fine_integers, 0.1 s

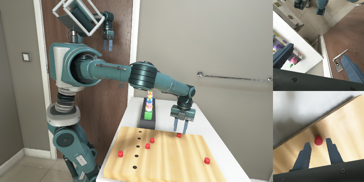R 459 -454 73, 0 0 -100, 60 -80 0, 35. L 266 147 427, 0 0 -100, 0 100 0, 110. Base. Camera -86 -946 479, 47 83 -29, 88 -47 7
45882,-45393,7324,-29759,-9979,18,3481,26558,14670,42728,5,-31413,60,11000,0,0,0

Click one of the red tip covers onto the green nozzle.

45782,-45392,6373,-29769,-9961,13,3482,26559,14668,42734,4,-31413,60,11000,-12,11,0
